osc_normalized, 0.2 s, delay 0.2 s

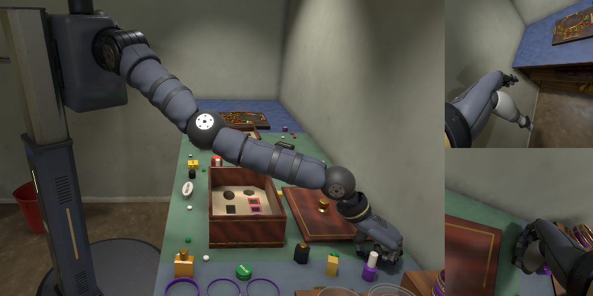R 302 -884 776, 2 -5 -100, 49 -87 5, 3, tips 17 32 106, 19 58 108, 6 43 74, -10 40 66, -21 39 59. L 397 414 1063, 0 0 -100, -100 0 0, 96, tips 15 12 123, 21 -106 124, 4 -106 125, -13 -107 122, -28 -104 102. Base. Camera -351 -1050 1290, 64 67 -39, 73 -68 2

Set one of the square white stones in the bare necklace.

[0.007, 0.018, 0.069, 0.000, 0.000, 0.000, 1.00, 0.000, 0.000, 0.000, 0.003, -0.007, 0.002, 0.000, 0.000, -0.015, 0.000, 0.000, -0.014, 0.003, 0.000, -0.015, 0.000, 0.000, 0.000, 0.000, 0.000, 0.000, -1.00, 0.000, 0.000, 0.000, 0.000, 0.000, 0.000, 0.000, 0.000, 0.000, 0.000, 0.000, 0.000, 0.000, 0.000, 0.000, 0.000, 0.000, 0.000]
